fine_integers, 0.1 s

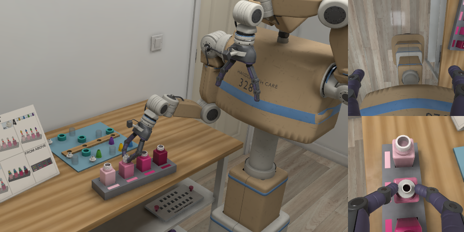R 395 -366 122, 54 -11 -84, -22 -98 -1, 22, tips 0 -19 146, 0 20 146. L 283 19 509, 0 0 -100, 0 -100 0, 126, tips 0 75 146, 0 -74 147. Base. Camera 1285 672 973, -67 -60 -44, -70 72 7
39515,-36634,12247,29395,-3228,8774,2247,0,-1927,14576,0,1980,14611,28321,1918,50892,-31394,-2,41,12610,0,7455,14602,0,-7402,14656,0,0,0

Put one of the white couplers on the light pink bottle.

39508,-36609,12123,29419,-3223,8742,747,0,-1481,14375,0,1229,14360,28323,1919,50891,-31391,1,20,12610,0,7455,14602,0,-7402,14656,8,1,1
